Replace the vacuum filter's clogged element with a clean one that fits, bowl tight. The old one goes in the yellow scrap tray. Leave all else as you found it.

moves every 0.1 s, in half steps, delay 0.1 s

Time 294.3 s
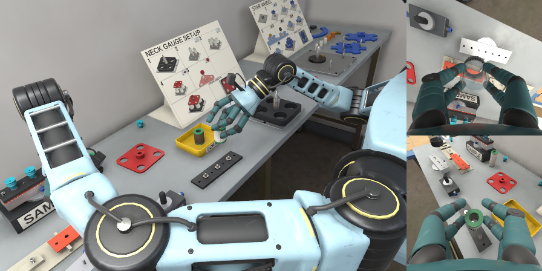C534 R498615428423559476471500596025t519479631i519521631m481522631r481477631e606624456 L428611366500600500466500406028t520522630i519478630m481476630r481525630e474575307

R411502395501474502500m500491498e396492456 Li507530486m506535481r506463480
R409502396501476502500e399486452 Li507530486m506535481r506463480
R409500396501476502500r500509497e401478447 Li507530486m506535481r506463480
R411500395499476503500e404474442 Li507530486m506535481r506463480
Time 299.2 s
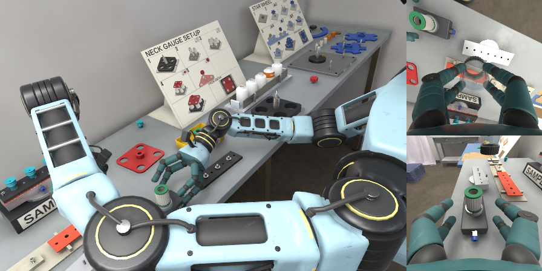C534 R469637396441536427422500563072t519456631i519544631m481544631r481456631e577627434 L431611368500600500467500406028t520522630i519479630m481476630r481525630e474576307

R504526501 L615498575500486500500i507530486m507536480r506462479
Rt500512500i500488500m500489500r500512500 L620498577501486497500i507530486m507536480r506462479
L620498577501486497500i507530486m507536480r506462479e499494540
Rt500512500i500488500m500489500r500512500 L603504566501488497500i507530486m507536480r506462479e500488536
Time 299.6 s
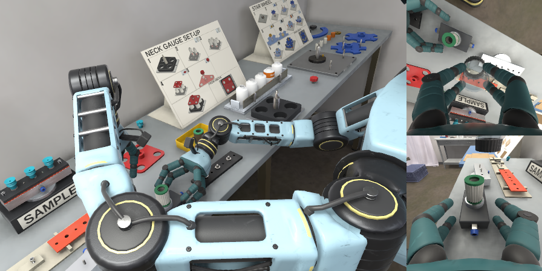C534 R469642396442534426421500561068t519458631i519543631m481542631r481458631e578628433 L448611379499600500474499404028t520522630i519478630m481476630r481525630e473576310

R503500501t500503499i500495499m500495499r500505499 L576516548499490498500i507530486m507536480r507462479e501486527
Rt500512498i500481496m500480496r500520496 L548524530i507530486m507536480r507462479
Rt500522493i500466488m500464488r500536488 L526520514i507530486m507536480r507462479
Rt500525491i500463484m500458483r500542483 L513512508i507530486m507536480r507462479
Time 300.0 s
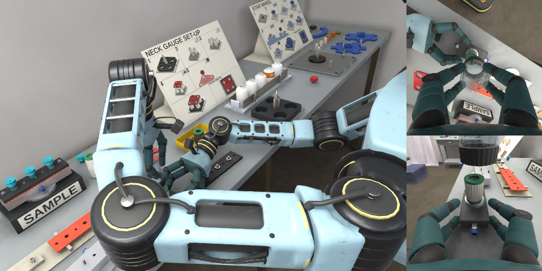C534 R469643396442534426421500561043t519470630i519530630m481534631r481466631e578628432 L461613388500600499479499402028t520522630i519478630m481476630r481525630e474575315

Rt500493502i500510503m500496500r500505500 Li507530486m507536480r507462479
Rm500495500r500505500 Li507530486m507536480r507462479
Rr500506500 L504500501i507530486m507536480r507462479
Rm500493500r500508500 Li507530486m507536480r507462479
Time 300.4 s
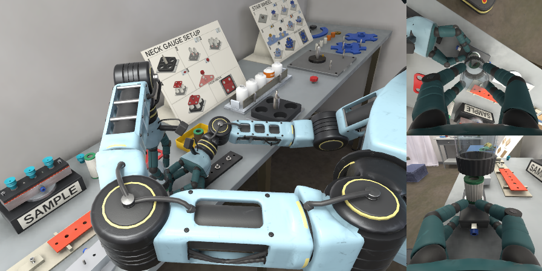C534 R469643396442534426421500561022t519478630i519516628m481534631r481466631e578628432 L463614389500600499480500402028t520522630i519478630m481476630r481525630e474575315

Rm500492499r500509499 Li507530486m507536480r507462479
Rm500491499r500510499 Li507530486m507536480r507462479
Rm500490499r500511499 Li507530486m507536480r507462479
Rm500489499r500512498 Lt497482493i507530486m507536480r507462479
Rm500488498r500513498 L504506501501500502500i507530486m507536480r507462479
